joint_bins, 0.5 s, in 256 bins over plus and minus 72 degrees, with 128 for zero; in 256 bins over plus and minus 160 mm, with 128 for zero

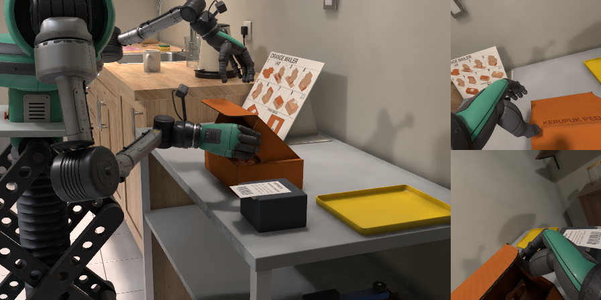R joints 3 22 -49 114 -67 -72 153, 467 -85 917, 91 30 -29, 36 -92 17, 0, tips 17 34 125, 22 49 125, 5 50 123, -12 54 121, -28 48 110. L joints 55 51 -46 118 47 -84 74, 512 156 1028, 4 -31 -95, -96 -28 6, 73, tips 15 -3 124, 21 -91 126, 4 -91 125, -12 -91 122, -27 -91 109. Torso joints 296. Base. Camera -42 -1318 1249, 32 91 -26, 94 -33 0

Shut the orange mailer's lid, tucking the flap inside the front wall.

128 128 128 128 128 128 128 0 128 128 128 128 128 128 128 128 128 128 128 128 128 128 128 145 101 111 111 137 104 114 189 128 127 128 128 131 128 128 128 128 128 128 128 128 128 128 128 128 128 128
